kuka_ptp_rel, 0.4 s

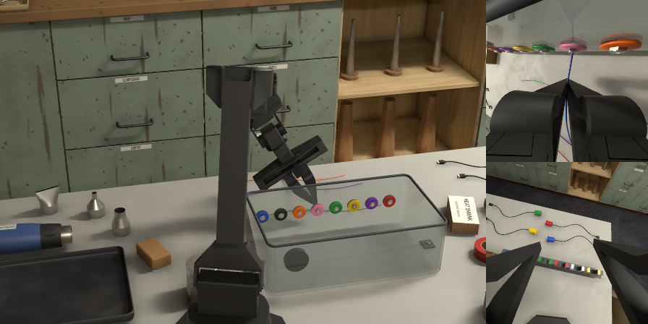R joints -6 -55 146 8 43 158, 296 -476 200, 72 2 -69, 16 -98 15, 66. L joints 25 21 104 37 64 -1, 375 206 43, -27 -47 -84, 4 87 -49, 0. Camera -869 737 861, 84 -26 -48, -30 -95 0

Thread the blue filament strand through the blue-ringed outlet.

L: PTP_REL {A1 -3.81, A2 2.05, A3 -3.28, A4 -1.33, A5 2.59, A6 -2.39}
